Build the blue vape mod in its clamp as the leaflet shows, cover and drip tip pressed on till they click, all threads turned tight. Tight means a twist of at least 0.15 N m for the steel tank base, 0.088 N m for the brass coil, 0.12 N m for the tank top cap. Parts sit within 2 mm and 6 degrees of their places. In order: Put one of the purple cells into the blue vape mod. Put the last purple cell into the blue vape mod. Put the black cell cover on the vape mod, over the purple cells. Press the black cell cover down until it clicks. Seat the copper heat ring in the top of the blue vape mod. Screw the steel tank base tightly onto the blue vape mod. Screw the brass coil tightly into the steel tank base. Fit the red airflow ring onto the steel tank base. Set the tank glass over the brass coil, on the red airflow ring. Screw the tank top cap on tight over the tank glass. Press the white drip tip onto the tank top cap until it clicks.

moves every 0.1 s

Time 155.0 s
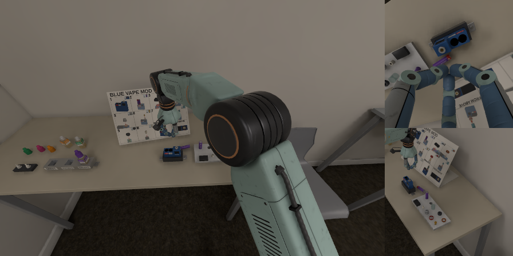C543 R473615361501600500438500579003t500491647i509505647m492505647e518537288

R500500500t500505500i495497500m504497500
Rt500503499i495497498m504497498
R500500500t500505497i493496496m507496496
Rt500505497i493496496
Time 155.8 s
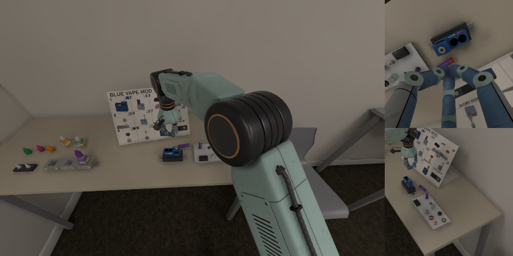C543 R472615361500600500438500579000t500493647i507504647m494504647e518537288

hold
Rt500502499i496498498m504498498
Rt500485505i512507504m488507504
Rt500459508i535520507m465520507
Rt500438503i551530504m449530504
Rt500442496i551530497m449529497
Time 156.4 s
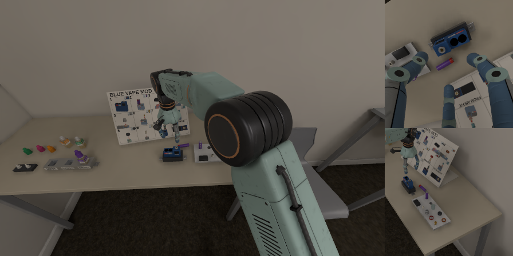C543 R472615361500600500438500579085t500446654i542524655m458524654e518537288

Rt500465494i536521493m464521493
Rt500482494i521512493m479512493
Rt500491497
hold
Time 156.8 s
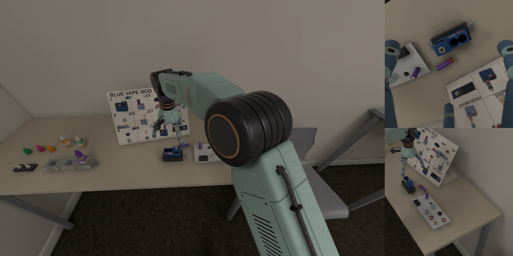C543 R472615361500600500438500579142t500419647i570540647m430540647e518537288

hold
Rt500504500i498499500m502498500
Rt500513500i490494500m510494500
Rm510494500
Rt500510499i491495499m509495499
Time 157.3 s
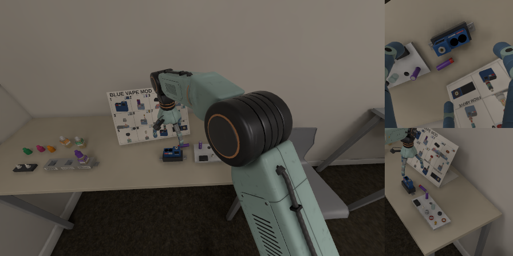C543 R472615361500600500438500579128t500428647i562536647m438536647e518537288

Rt500507499i492495499m509495499
Rt500506500i491495500m510495500
Rt500506500i490494500m511494500
Rt500506500i490494500m511494500
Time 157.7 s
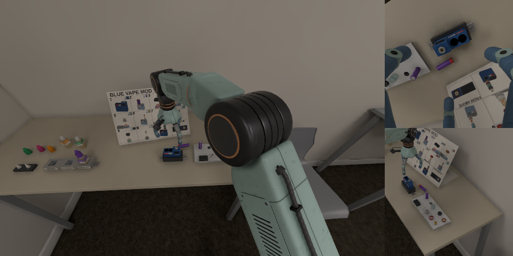C543 R472615361500600500438500579107t500436647i552530647m449530647e518537288

Rt500507500i490494500m510494500
Rt500508500i490494500m510494500
Rt500508500i490494498m510494496
Rt500509500i490494494m510494492
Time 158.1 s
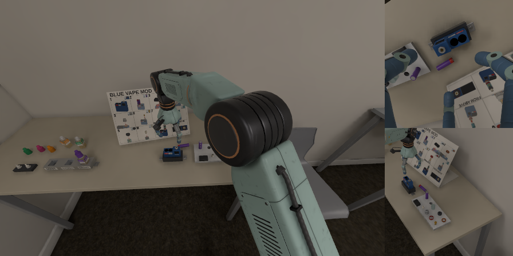C543 R472615361500600500438500579083t500445647i541524646m461523646e518537288

Rt500509500i490494490m511494488
Rt500509500i489494488m510494489
Rt500512493i490494491m510494493
Rt500512490i492495495m503498497
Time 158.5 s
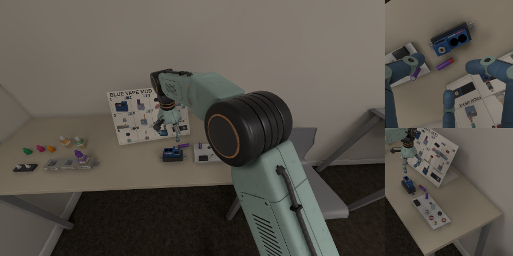C543 R472615361500600500438500579055t500456646i527516634m474515633e518537288

Rt500512487i497498498m504498499
Rt500511492i497498500
Rt500509495i498499500
Rt500504501i498499499
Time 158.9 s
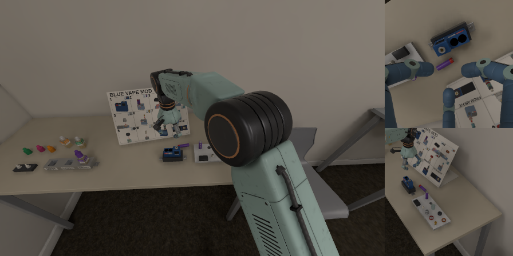C543 R472615361500600500438500579039t500471633i523513633m477513632e518537288

Rt500497503i495497498m505497498
Rt500497501i499500500m501499500
Rt500503498i501500501
Ri502501501m498501501
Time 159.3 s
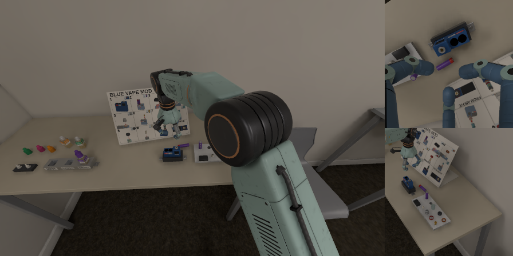C543 R472615361500600500438500579036t500470635i521512632m479512632e518537288

hold
hold
hold
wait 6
R501500505499507499500
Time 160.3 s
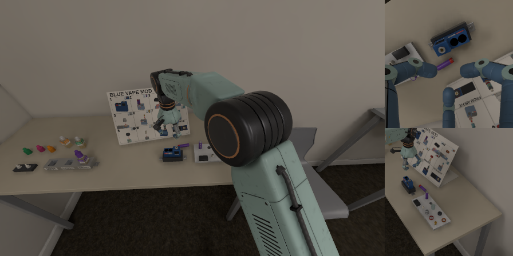C543 R472615361500600500438500579035t500474633i522512633m478513632e518537288

R502500512498516499500
R503500518497527498500
R504500520496536498500
R505502520495542499500
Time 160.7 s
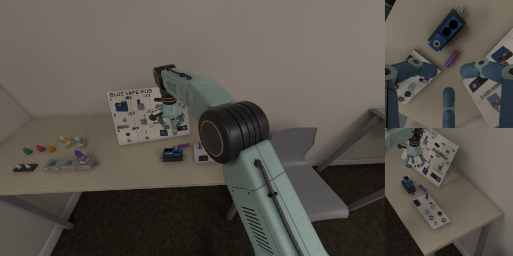C543 R474614369501600494480506598035t500474633i522512633m478513632e516546295

R504504519495543499500
R504507517495544500500
R503510514495544501500
R503513510496544502500
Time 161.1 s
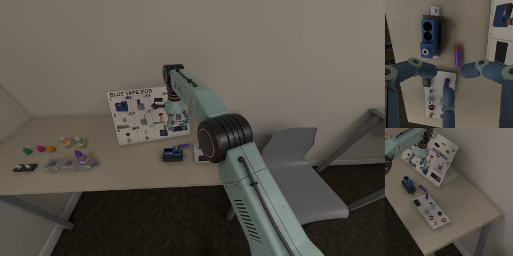C543 R475618375494599487545514588035t500474633i522512633m478513632e515561304

R502516507496544503500
R502518504496544504500
R502520502497543504500
R502527500498538504500
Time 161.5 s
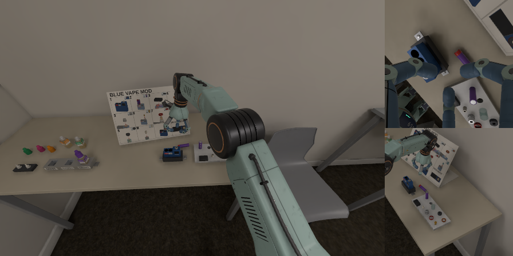C543 R476627377480598490588522541035t500474633i522512633m478513632e520557304

R501534499499531504500
R500540499500519502500
R500544500
R500538500
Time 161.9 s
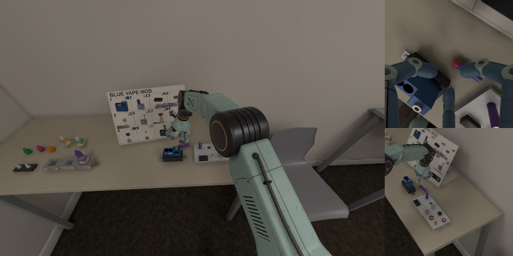C543 R476645377476597494595525519035t500474633i522512633m478513632e522555304

R500527500
R500514500
hold
hold
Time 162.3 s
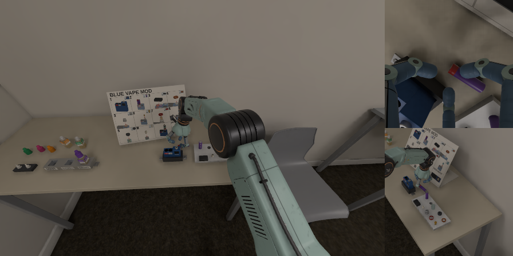C543 R476650377476597494595525520035t500474633i522512633m478513632e522558305

R501502499500500504500
R501504498499500507500
R501505498498500511500
R501507499497500514500
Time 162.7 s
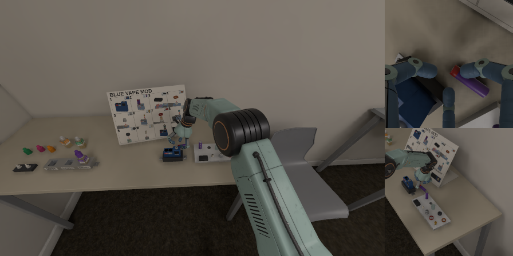C543 R476652376464593492591537519035t500474633i522512633m478513632e524558306

R502510499497500513500
R501513499498499510500
R501512499
R500510500500500502500
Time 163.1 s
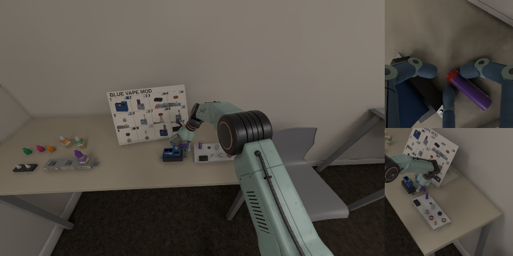C543 R476656376453588490586548519035t500474633i522512633m478513632e528561309

R500506500
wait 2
R500500500i500501500
hold
R500499500
hold
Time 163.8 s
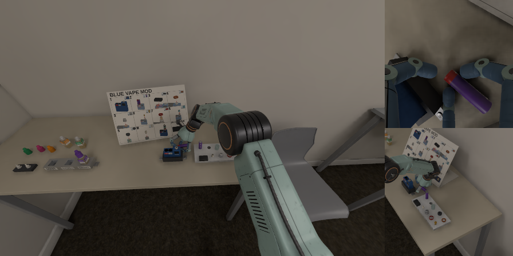C543 R476657376453588490586548519035t500474633i522513632m478513632e528561309

R500499500
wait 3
Ri498499501m502499501
hold
hold
Ri498499501m502499501
Ri498499501m502499501
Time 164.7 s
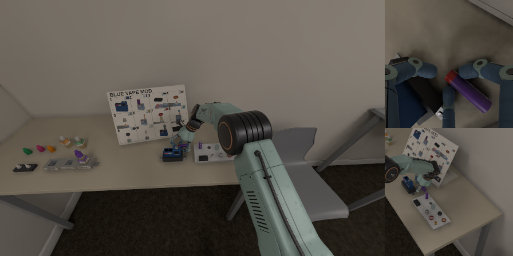C543 R476657376453588490586548519033t500474633i520512633m480512633e528561309

hold
Ri498499501m502499501
Ri498499501m502499501
hold
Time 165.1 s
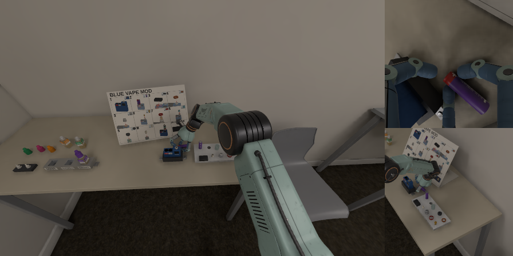C543 R476657376453588490586548519030t500474633i518511635m481511635e528561309

Ri498499501m502499501
Ri498499501
Rm502499501
Ri498499501
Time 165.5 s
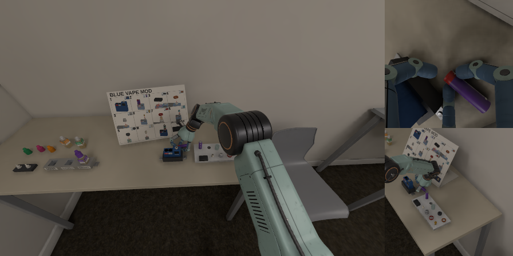C543 R476657376453588490586548519027t500474633i516510636m483510636e528561309

Ri498499501m502499501
R500499500i498498501
hold
Rm502499501
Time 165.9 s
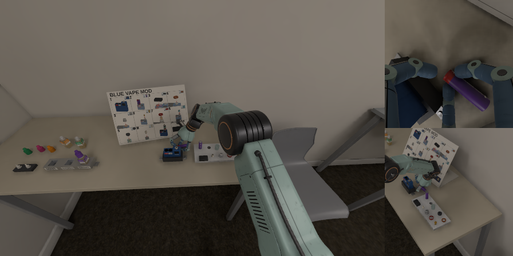C543 R476657376453588490586548519026t500474633i516508637m484509637e528561309

Ri498500501
Ri497500501
Ri497500500m502500500
Ri497500501m502500501
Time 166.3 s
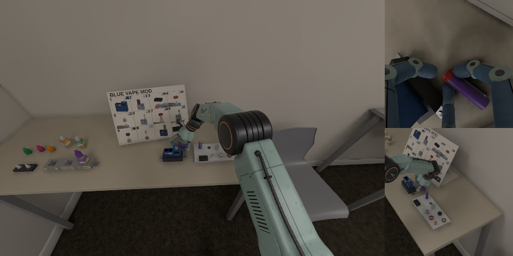C543 R476657376453588490586548519025t500474633i515508639m484509639e528561309

hold
hold
hold
hold
Ri497501499
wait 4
R500494500
R502488501
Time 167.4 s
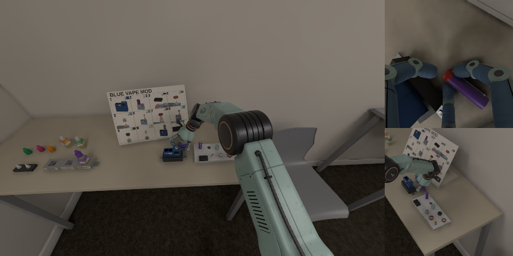C543 R476656376453588490586548519025t500474633i515508640m484509640e528560309

R504485501
R505486501
R506487501
R508487502
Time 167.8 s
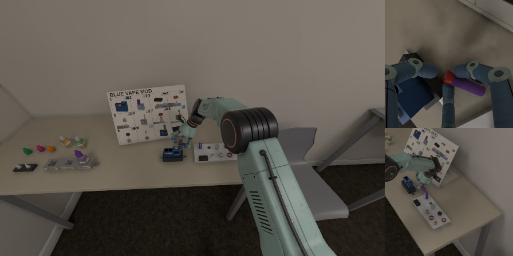C543 R478650376453588490586548519025t500474633i514509640m484509640e529557307

R510489502
R510491502
R511492503
R513493503
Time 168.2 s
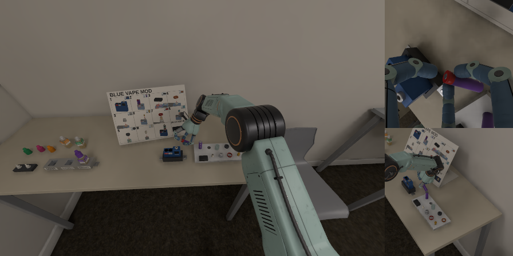C543 R483645378453588490586548519025t500474633i514509640m484509640e532555307

R514495502
R513496502
R510491502
R505487502
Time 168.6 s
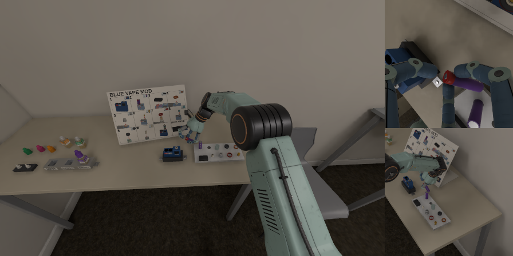C543 R488642379453588490586548519025t500474633i514509640m484509640e535554306

R502490501
hold
hold
hold
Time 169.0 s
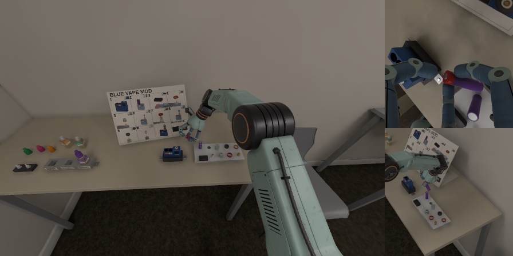C543 R489640379453588490586548519025t500474633i514509640m484509640e535553306

R499492500500500501500
R498484499500501504500
R498480499499502509500
R497481498498502514500
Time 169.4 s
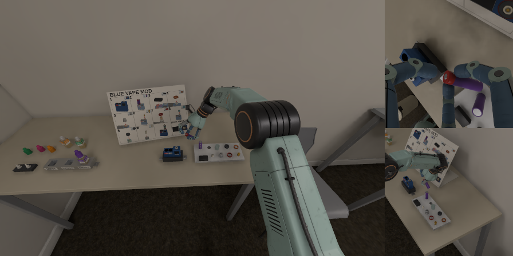C543 R488634379447584490582554517025t500474633i514509640m484509640e537551305

R494484498497503517500
R491487497497503518500
R490490496498503518500
R488492495498503518500
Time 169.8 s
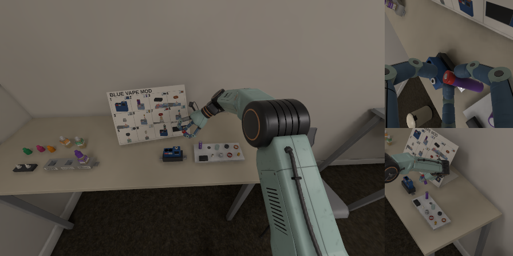C543 R484628377429569490568572512025t500474633i514509640m484509640e540550305

R488495495497503518500
R487497495497503518500
R486498494498503518500
R484499493498503518500
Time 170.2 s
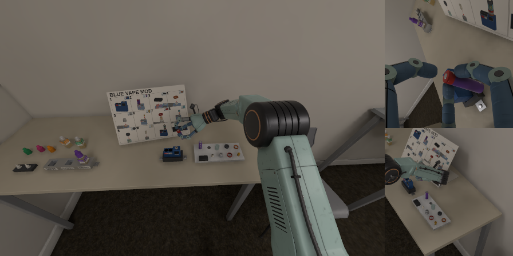C543 R477625375411544491544590506025t500474633i514509640m484509640e542552306

R484499493497503517500
R484499494498503515500
R486499495499502512500
R488499495499501508500
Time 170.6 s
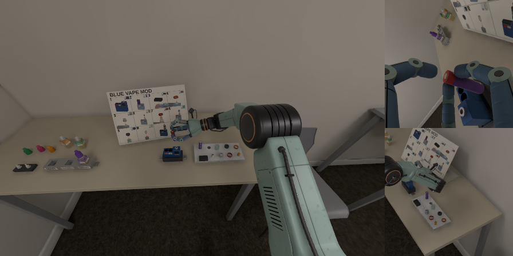C543 R470624372403523494523597502025t500474633i514509640m484509640e540555308

R494500497499501504500
hold
R500499500
hold
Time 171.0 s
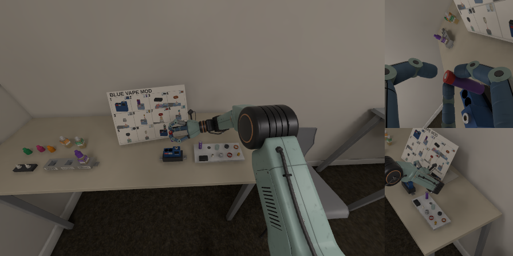C543 R469623371402519495519598501025t500474633i514509640m484509640e540556308

R500500500
hold
R499500497
R497500492500500501500
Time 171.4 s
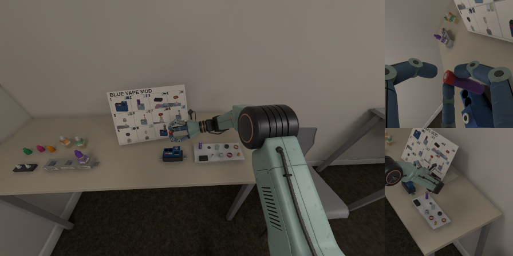C543 R468623371402520495520598501025t500474633i514509640m484509640e539555308

R494501486501500503500
R491503480501500505500
R489503477501500505500
R489503477501499504500
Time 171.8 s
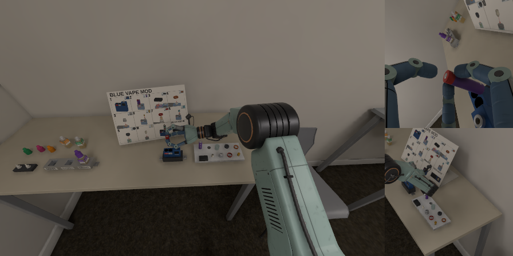C543 R465624363401514495514599502025t500474633i514509640m484509640e538553307

R492505483
R496507490
R499506496
hold
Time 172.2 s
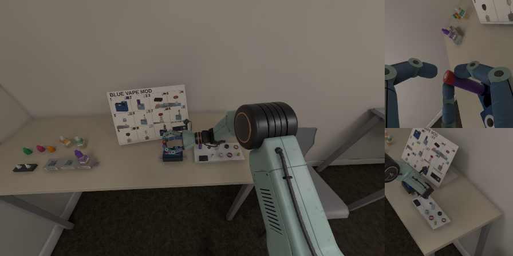C543 R463627358401512495512599502025t500474633i514509640m484509640e536553306

hold
hold
R500500500
R499501500
R499503500
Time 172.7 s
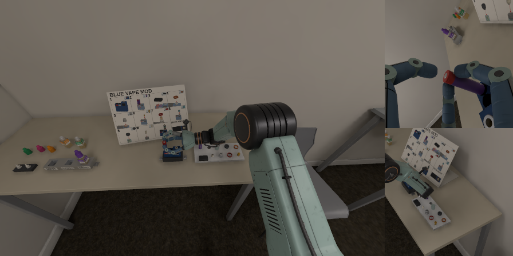C543 R462627358401512494512599502025t500474633i514509640m484509640e536553306

R500505500
R500505500
R500505500
R500505500
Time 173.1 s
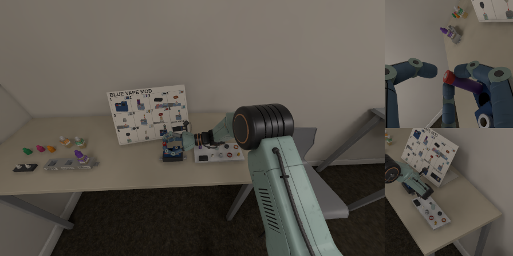C543 R462629358401512494512599503025t500474633i514509640m484509640e536555307

R500506500
R500506500
R500505500
R500503500
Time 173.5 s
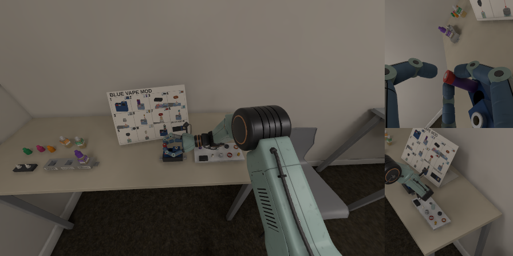C543 R462632358401512494512599502025t500474633i514509640m484509640e536556308

hold
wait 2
R500501500500501499500
R500503500500501496500
R499504500500500493500
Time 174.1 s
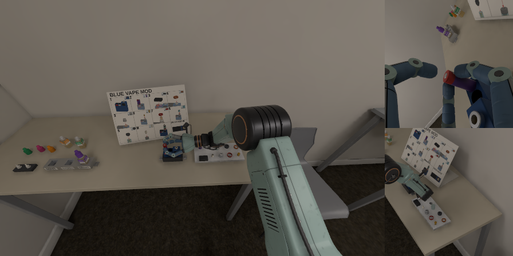C543 R462633358401515495514599502025t500474633i514509640m484509640e536556308

R499504500500500491500
R499504500501500490500
R499504500501500490500
R499504500500500490500
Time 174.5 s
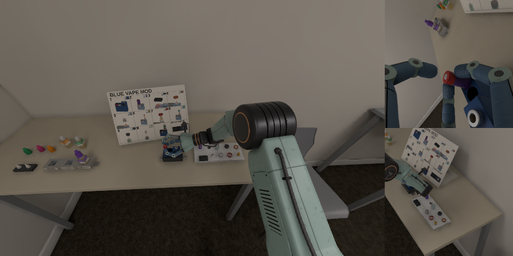C543 R462635358404528495528596503025t500474633i514509640m484509640e535552305

R499505500500500490500
R499505500501500491500
R499505500501500492500
R499505500500500494500
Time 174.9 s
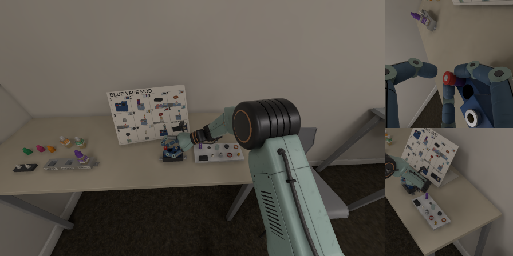C543 R462637358409541496541591504025t500474633i514509640m484509640e534548303

R499504500500500496500
R499503500500500497500
hold
hold
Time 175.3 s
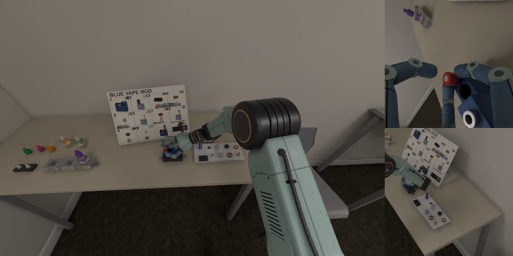C543 R462639358411545496545589504025t500474633i514509640m484509640e533548303

hold
Ri499500500m501500500
Ri501500500m499500500
Rt500497500i502501500m498501500
Rt500495500i504503499m496503499
Rt500491501i516510495m485510495
Rt500493503i517510493m487509494
